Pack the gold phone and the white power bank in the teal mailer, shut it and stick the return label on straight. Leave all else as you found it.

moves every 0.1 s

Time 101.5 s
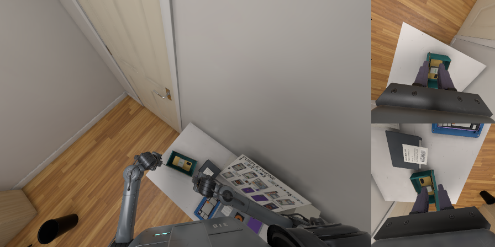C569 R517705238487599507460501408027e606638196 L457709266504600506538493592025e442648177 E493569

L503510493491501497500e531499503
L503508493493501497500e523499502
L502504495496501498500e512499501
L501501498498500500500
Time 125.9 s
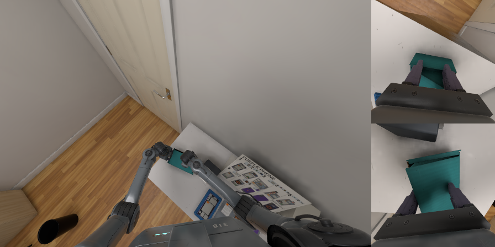C569 R503739268499600499461499408074e565650211 L471744279516598493540500592050e440650208 E493569

R504506508
R505495508
R504483507
R500475498
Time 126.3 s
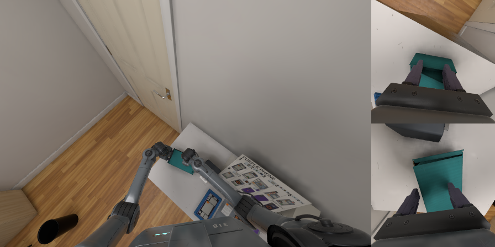C569 R504735271499600500460499408072e566650211 L471744279516598493540500592050e440650208 E493569

R496474490
R495489487
R494506486 L499503499
R496516491 L498495500500500500500
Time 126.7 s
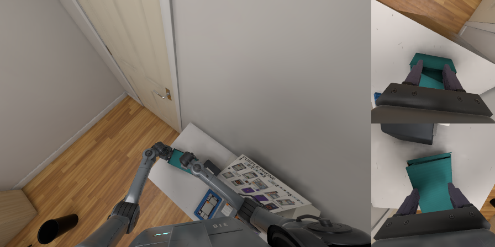C569 R502733265500600500461500408072e568650209 L471743279516598493540500592050e440650208 E493569

R499520499 L495485501
R501520502 L492474505
R500518501 L488468505
R500516500 L485464506
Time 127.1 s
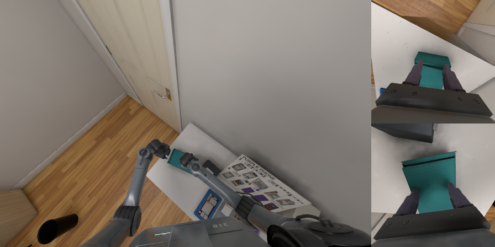C569 R502741266500600501461501408072e566650211 L466732281516598493540500592050e442650205 E493569

R500514500 L485463506
R500508499 L487470505
R500503499 L491480503
L495490501
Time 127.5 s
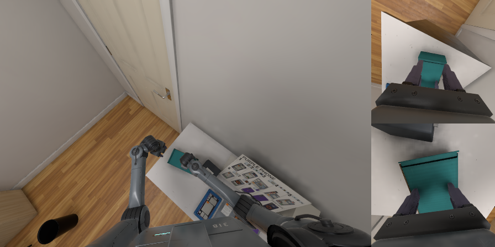C569 R502743266500600500461500408072e565650212 L461720283516598493540500592050e451650204 E493569

hold
L500500500
hold
R500499499
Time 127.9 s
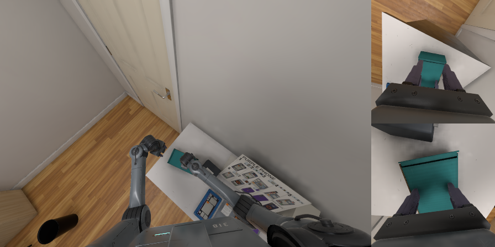C569 R502743266499600500461500408072e565650212 L461720283516598493540500592050e451650204 E493569

R500488499
R500473500
R500459501
R500453501
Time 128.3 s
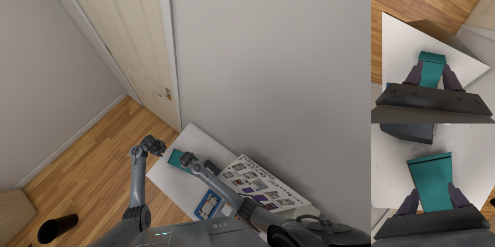C569 R502730266499600500461500408072e568650209 L461720283516598493540500592050e452650204 E493569

R500460500
R501473500
R501486500
hold
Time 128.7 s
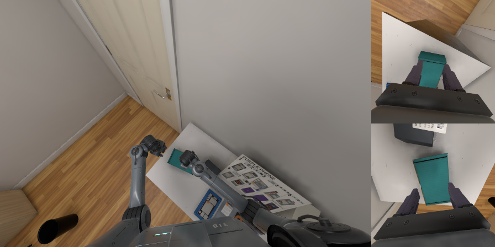C569 R503720266499600500461500408072e571650208 L461720283516598493540500592050e452650204 E493569

hold
hold
B500499499
B500494490
B499486473
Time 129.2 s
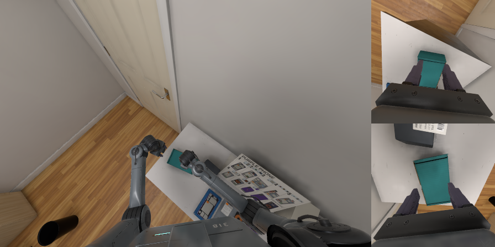C569 R502720266499600500460500408072e570650209 L461720283516598493540500592050e451650204 E493569

B498476456
B497469445
B496466440
B497468442
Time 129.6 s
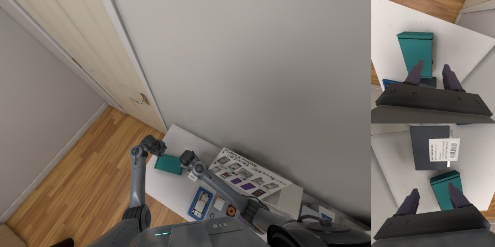C569 R503720266500600500460500408072e569650209 L462720283516598493540500592050e449650203 E493569

B498473452
B498482467
B499492485
hold
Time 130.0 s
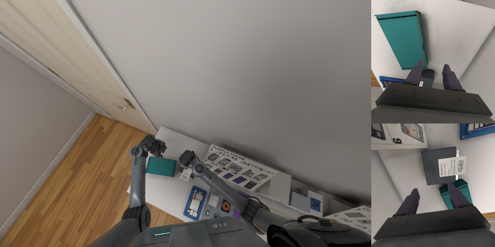C569 R503720266499600500461500408072e571650208 L462720283516598493540500592050e451650204 E493569

hold
hold
hold
hold
hold
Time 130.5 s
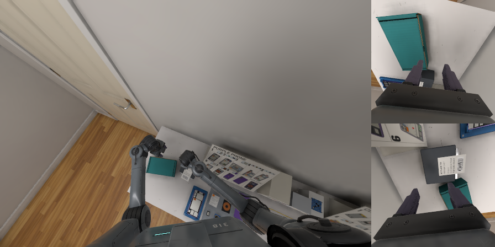C569 R503720266500600500461500408072e571650208 L461720283516598493540500592050e451650204 E493569

L502501489504500499492
L505501477509500498500
L507503462513499497500
L510502455517499495500e448488424
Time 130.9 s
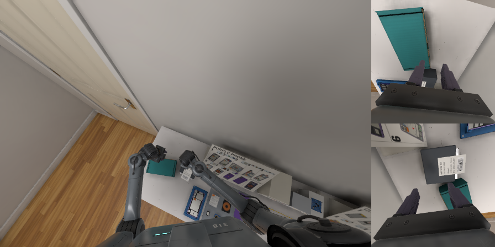C569 R503720266500600500461500408072e571650208 L463720274518598505539488591042e444650189 E493569

L513502449519500494500e438475421
L517503448520500494500e443465428
L524505452521500494500e463465440
L531508456522500494500e487470451
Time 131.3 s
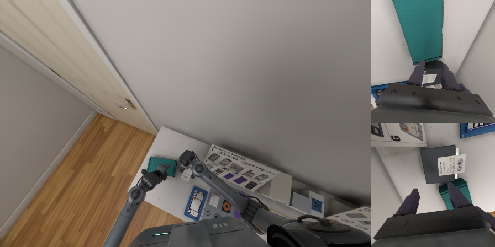C569 R502720266499600500461500408072e571650208 L471722252527591532536459584042e422637159 E493569

L536512461522499495500
L539514465521499496500
L539514469520499496500
L535512472517499496500
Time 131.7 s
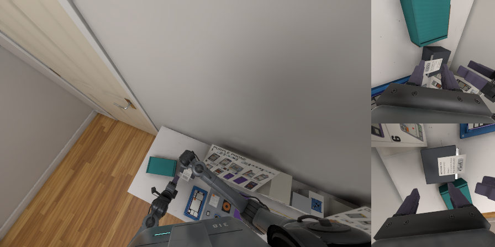C569 R503720266500600500461500408072e571650208 L487727236533574558532433567042e428630146 E493569

L526509479513499497500
L516506487509500498500
L508503494
hold
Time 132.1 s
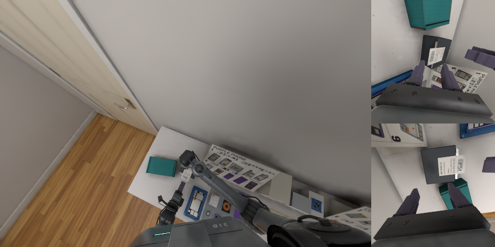C569 R503720266500600500461500408072e571650208 L496730229535564568529423557042e433631145 E493569

hold
hold
hold
L502506507
L505513514
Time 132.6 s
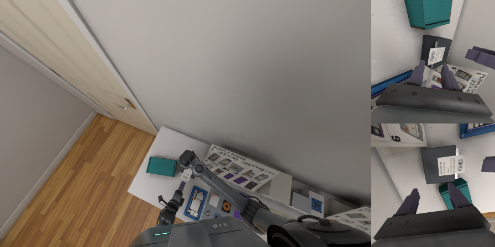C569 R503720266500600500461500408072e571650208 L496730230535564568529424557042e434632146 E493569

L507514518
L507513516
L506510513
L505507511
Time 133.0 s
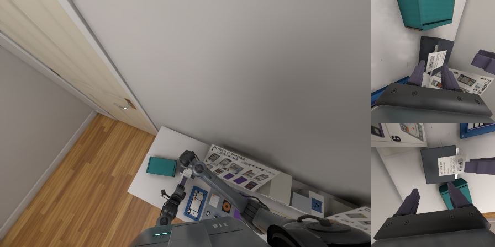C569 R503720266500600500461500408072e571650208 L499737238535564568529423557042e438637153 E493569

L503504506
hold
L500500499
hold
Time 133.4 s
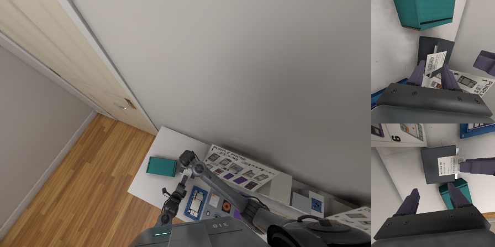C569 R503720266500600500461500408072e571650208 L500738239535564568529424557042e439638154 E493569

L500500500500500500460
L500500500500500500460
L500500500500500500460
hold
L501499501501500500470
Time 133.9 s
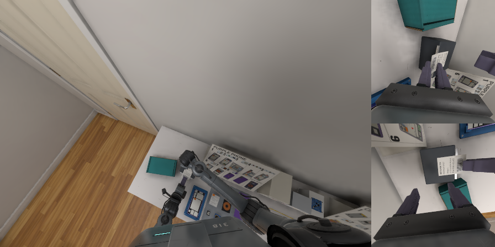C569 R502720265499600500461500408072e571650208 L499738238534565568530424558008e439637154 E493569

L503498505
hold
hold
L501500503
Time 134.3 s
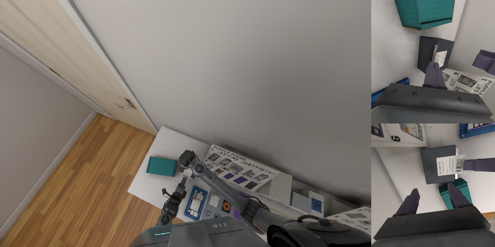C569 R502720266500600500461500408072e571650208 L499737238534564568529423557000e439637154 E493569

L500496501
L499491499
L497487495
L495485489
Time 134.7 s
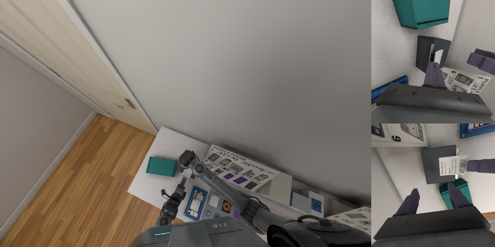C569 R503720266500600500461500408072e571650208 L498733237534564568529423557000e437636151 E493569

L494480486e491485482
L491476485500501500500e487483480
L484475489499506501500e473484486
L477477497497512502500
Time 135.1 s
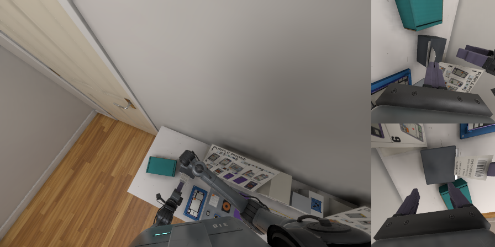C569 R503720266500600500461500408072e571650208 L495724232537565566532424557000e430629144 E493569

L471484511496519503500
L468492522495526504500
L466495527496529503500
L464496527497529501500
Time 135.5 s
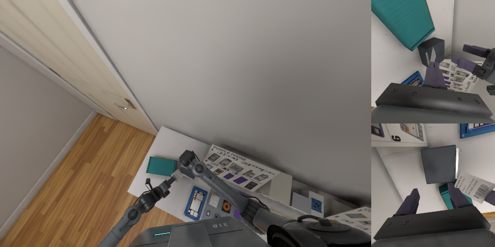C569 R502720266499600500461500408072e571650208 L479719241555571543557430543000e405628157 E493569

L464496525497529499500
L464496526498529497500
L465500525499529495500
L467505523500529493500
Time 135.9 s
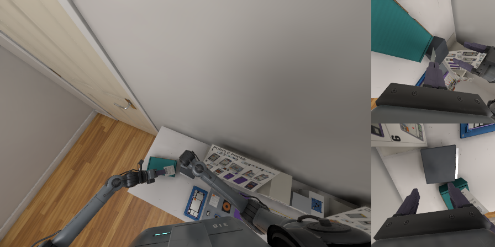C569 R502720266499600500461500408072e571650208 L466718250569570518567428520000e388628182 E493569

L471512520501527491500
L475518518502524490500
L482518514502519491500
L487513510501513494500
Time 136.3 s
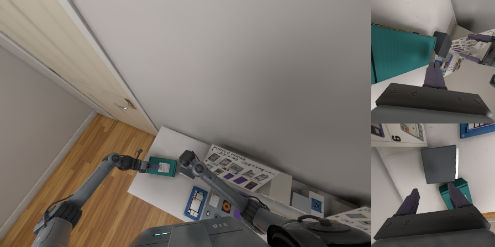C569 R503720266500600500460500408072e571650208 L454725258581559491558419494000e390631210 E493569

L493507504501507497500
L498503501
hold
hold
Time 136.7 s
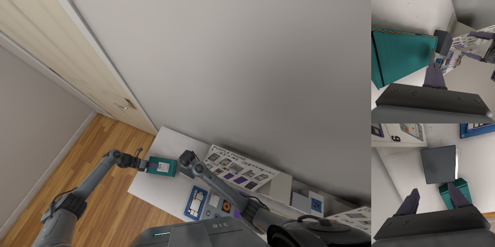C569 R503720266500600500461500408072e571650208 L453726258581557488557418491000e393632217 E493569

hold
hold
L499507501
L498514502
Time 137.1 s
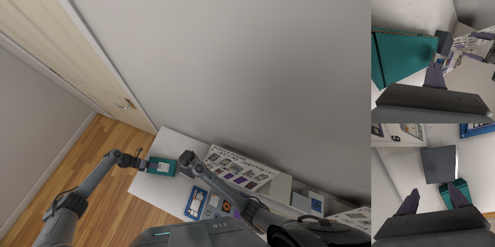C569 R502720266500600500461500408072e571650208 L453728259581557488557418491000e394632217 E493569

L497516502
L494515501
L492516501
L492516501
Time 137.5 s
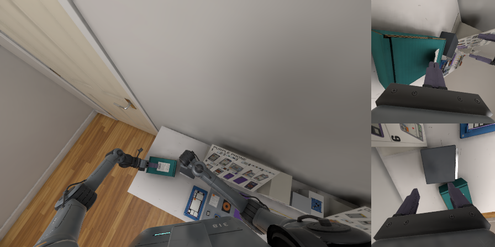C569 R502720266500600500461500408072e571650208 L450735259581557488557418491000e399634225 E493569

L494516501
L495514501499500500510
L497508501500500500509
L498503501500500501500
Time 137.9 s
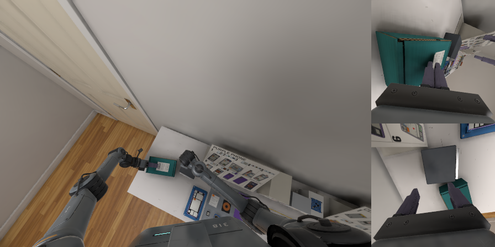C569 R503720266500600500460500408072e571650208 L448740260581557488556418491010e408634234 E493569

hold
L500500500
L499499501e503500502
L496499500e503500504
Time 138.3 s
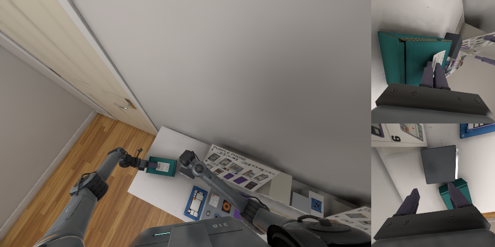C569 R503720266500600500461500408072e571650208 L448740260581558488557418492008e408634234 E493569

L493498501e501498505
L490498501e500497506
L486496502
L484495503
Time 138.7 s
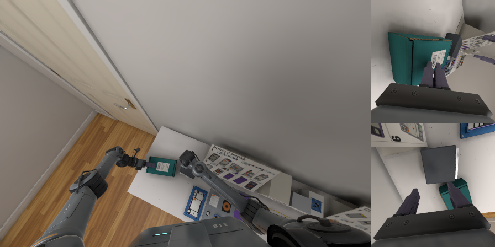C569 R503720266500600500461500408072e571650208 L444739260581558488557418492008e408633236 E493569

L488497502
hold
hold
L501500499
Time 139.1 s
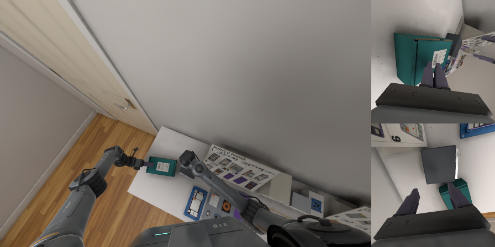C569 R503720266500600500461500408072e571650208 L441738261581558488557418492008e408632237 E493569

hold
hold
L510501496500500501500
L513499497500500504500
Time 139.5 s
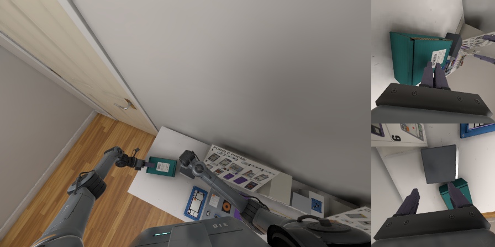C569 R503720266500600500460500408072e571650208 L444738260580559488558419492008e407633235 E493569

L511498498501500505500
L507498501502500506500
L511501500501500506500
L513505499501500505500
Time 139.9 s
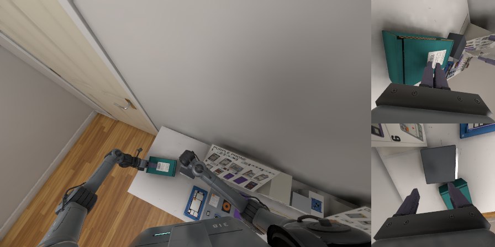C569 R502720266499600500461500408072e571650208 L448738260574566489565425490008e400635222 E493569

L509510499
L505510500
L506500500
L511493499
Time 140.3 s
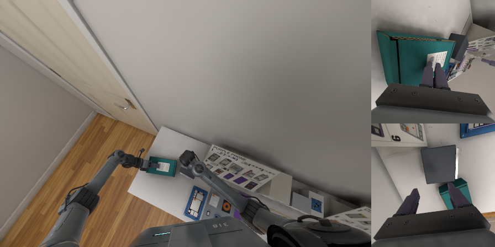C569 R502720266500600500461500408072e571650208 L451740259574567489566425490008e401636221 E493569

L518495497
L519501497
L513506498
L506507498
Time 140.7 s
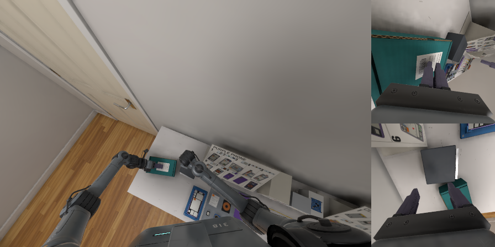C569 R503720266500600500461500408072e571650208 L457741258574567489566426490008e402637218 E493569

L506499499
L511493498
L518495497
L519500498
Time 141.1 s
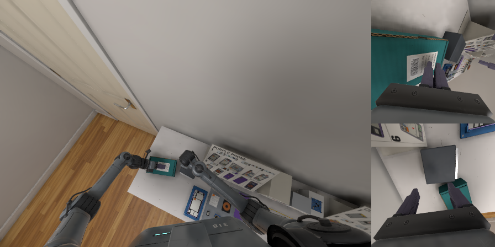C569 R502720266500600500461500408072e571650208 L463739257574567489566426490008e402638216 E493569

L513506499
L504509499
L499506500
L500502500500500501500
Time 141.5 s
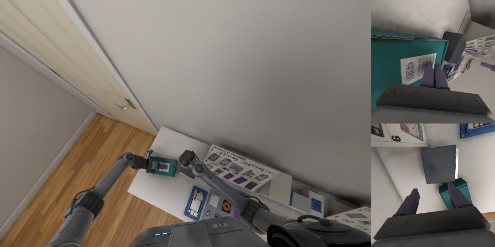C569 R503720266500600500461500408072e571650208 L465741257574566489566425490007e405639217 E493569

L500502500
hold
L499498500
L497487500
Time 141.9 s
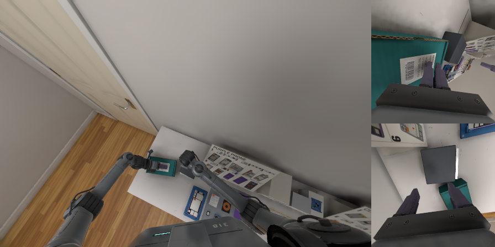C569 R503720266500600500461500408072e571650208 L465740257573567489566426490008e404639217 E493569

L492473501500500500540e482494482
L482461502500500500540
L476455503500500500540
L474455504500500500540
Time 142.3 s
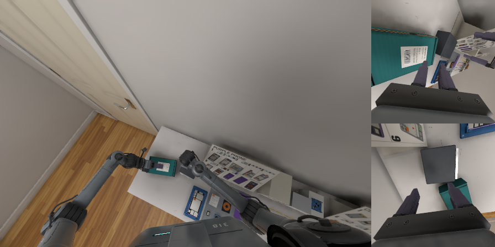C569 R502720266499600500461500408072e571650208 L457723258573568489567426490035e394634209 E493569

L477461504500500499532
L483471502
L489481501
L495491501
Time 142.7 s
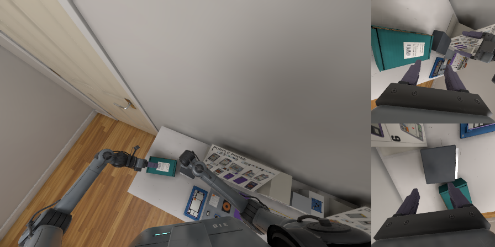C569 R502720266499600500461500408072e571650208 L451712259573567489566426490059e385627206 E493569

hold
hold
hold
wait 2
L504513499
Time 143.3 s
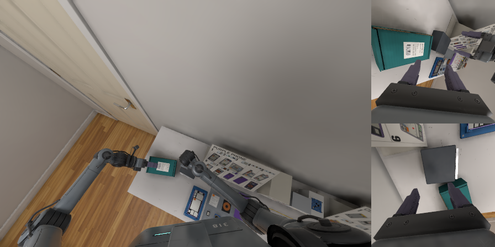C569 R502720266500600500461500408072e571650208 L450712259574567489566426490060e385627206 E493569

L509527498
L513537498
L513542498
L511536498
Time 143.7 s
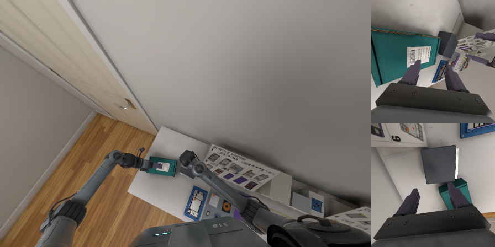C569 R503720266500600500461500408072e571650208 L456728258574566489566425490060e393633211 E493569

L507527499
L502520500
L500515500
L500508500
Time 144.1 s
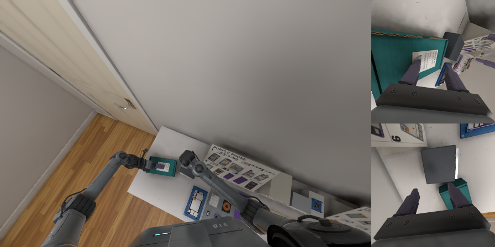C569 R503720266500600500461500408072e571650208 L457736258574567489566425490059e399636215 E493569

hold
hold
L498489500
L494475501
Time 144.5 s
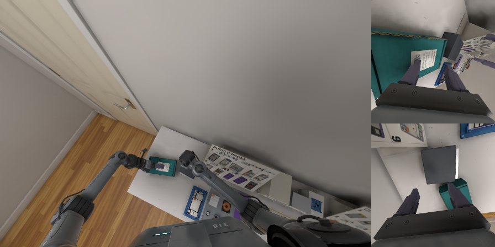C569 R503720266500600500460500408072e571650208 L457733258574567489566426490060e398636214 E493569

L484463502e478487482
L477456503
L474454503
L475458504
